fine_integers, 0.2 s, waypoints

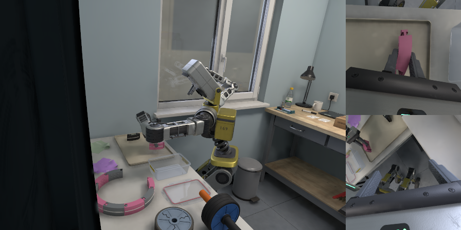R 240 -267 329, 38 40 -83, 37 -89 -26, 110. L 336 177 72, -38 -23 -90, -52 86 0, 26. Base. Camera -124 1368 705, 27 -91 -32, -95 -31 6
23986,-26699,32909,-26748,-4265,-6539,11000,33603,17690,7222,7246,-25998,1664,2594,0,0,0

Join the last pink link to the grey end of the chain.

23971,-26660,32952,-26751,-4267,-6544,11000,33650,21584,10422,8272,-25728,1901,2,-23,2,-2
